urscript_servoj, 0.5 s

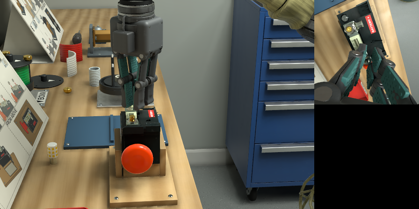R joints 122 21 68 87 -59 -83 -150, 781 12 175, 0 1 -100, -46 89 1, 13. Torso joints 523. Camera 1192 809 525, -46 -81 -38, -87 49 0
servoj([2.1310, 0.3693, 1.1813, 1.5104, -1.0325, -1.4498, -2.6153])
rq_move(227)
set_torso([0.523])

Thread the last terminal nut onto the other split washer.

servoj([2.1314, 0.3713, 1.1802, 1.5119, -1.0328, -1.4491, -2.6149])
rq_move(255)
